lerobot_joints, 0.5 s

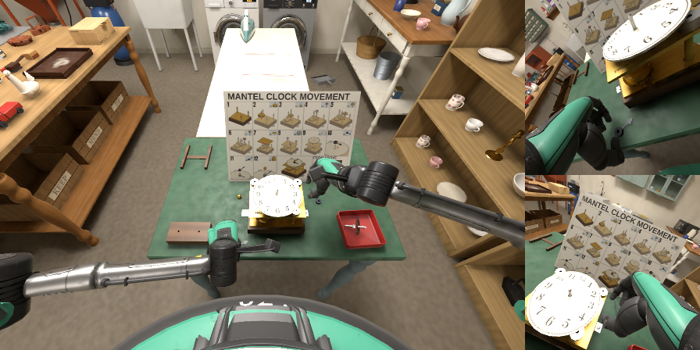R joints 33 61 -62 124 23 -52 77, 418 -128 1005, 6 30 -95, 100 0 6, 17, tips 15 24 124, 15 69 125, 6 43 74, -10 40 66, -21 39 60. L joints 31 40 -87 117 -5 -85 99, 306 82 879, 0 0 -100, -97 -23 0, 17, tips 17 -24 107, 17 -69 108, 6 -43 75, -10 -41 66, -22 -39 60. Torso joints 436. Base. Head 0 52. Camera 77 1 1489, 62 0 -78, 0 -100 0
{"right_j1.pos": 32.5, "right_j2.pos": 60.9, "right_j3.pos": -62.1, "right_j4.pos": 124.2, "right_j5.pos": 22.6, "right_j6.pos": -52.4, "right_j7.pos": 76.8, "right_grip.pos": 18, "right_thumb_x.pos": 15.4, "right_thumb_y.pos": 24.2, "right_thumb_z.pos": 124.1, "right_index_x.pos": 15.0, "right_index_y.pos": 69.2, "right_index_z.pos": 125.1, "right_middle_x.pos": 5.8, "right_middle_y.pos": 43.1, "right_middle_z.pos": 73.7, "right_ring_x.pos": -10.1, "right_ring_y.pos": 40.3, "right_ring_z.pos": 65.9, "right_little_x.pos": -21.1, "right_little_y.pos": 39.4, "right_little_z.pos": 59.8, "left_j1.pos": 30.6, "left_j2.pos": 39.8, "left_j3.pos": -87.1, "left_j4.pos": 117.0, "left_j5.pos": -4.5, "left_j6.pos": -85.0, "left_j7.pos": 99.4, "left_grip.pos": 18, "left_thumb_x.pos": 17.1, "left_thumb_y.pos": -24.1, "left_thumb_z.pos": 106.8, "left_index_x.pos": 17.1, "left_index_y.pos": -69.2, "left_index_z.pos": 107.6, "left_middle_x.pos": 6.4, "left_middle_y.pos": -43.3, "left_middle_z.pos": 74.5, "left_ring_x.pos": -9.6, "left_ring_y.pos": -40.6, "left_ring_z.pos": 66.3, "left_little_x.pos": -21.6, "left_little_y.pos": -39.4, "left_little_z.pos": 59.8, "t1.pos": 436.1, "forward.pos": 0.0, "left.pos": 0.0, "turn_left.pos": 0.0, "pan.pos": 0.1, "tilt.pos": 51.5}

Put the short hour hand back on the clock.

{"right_j1.pos": 32.5, "right_j2.pos": 61.0, "right_j3.pos": -62.1, "right_j4.pos": 124.2, "right_j5.pos": 22.6, "right_j6.pos": -52.4, "right_j7.pos": 76.8, "right_grip.pos": 18, "right_thumb_x.pos": 15.2, "right_thumb_y.pos": 24.0, "right_thumb_z.pos": 124.1, "right_index_x.pos": 14.8, "right_index_y.pos": 69.3, "right_index_z.pos": 125.1, "right_middle_x.pos": 5.7, "right_middle_y.pos": 43.2, "right_middle_z.pos": 73.8, "right_ring_x.pos": -10.2, "right_ring_y.pos": 40.2, "right_ring_z.pos": 65.8, "right_little_x.pos": -21.3, "right_little_y.pos": 39.4, "right_little_z.pos": 59.7, "left_j1.pos": 28.4, "left_j2.pos": 37.1, "left_j3.pos": -86.7, "left_j4.pos": 112.1, "left_j5.pos": -6.4, "left_j6.pos": -85.1, "left_j7.pos": 102.7, "left_grip.pos": 12, "left_thumb_x.pos": 17.1, "left_thumb_y.pos": -29.1, "left_thumb_z.pos": 105.8, "left_index_x.pos": 17.1, "left_index_y.pos": -64.2, "left_index_z.pos": 107.6, "left_middle_x.pos": 6.5, "left_middle_y.pos": -43.3, "left_middle_z.pos": 74.8, "left_ring_x.pos": -9.6, "left_ring_y.pos": -40.6, "left_ring_z.pos": 66.6, "left_little_x.pos": -21.0, "left_little_y.pos": -39.4, "left_little_z.pos": 59.6, "t1.pos": 436.1, "forward.pos": 0.1, "left.pos": 0.0, "turn_left.pos": 0.0, "pan.pos": 0.0, "tilt.pos": 51.5}
